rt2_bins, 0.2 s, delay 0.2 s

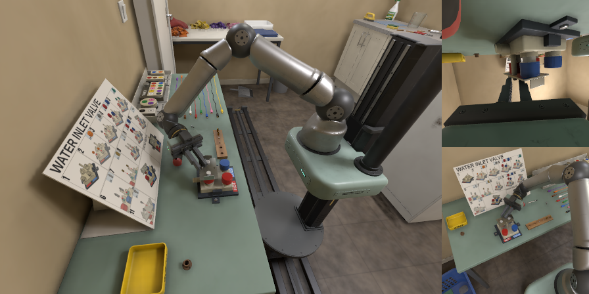R 509 116 910, -48 85 -21, -87 -49 0, 14. Base. Camera 515 555 1379, -11 -73 -67, -99 13 3

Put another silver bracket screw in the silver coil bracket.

0 129 122 140 132 105 129 223 128 128 128
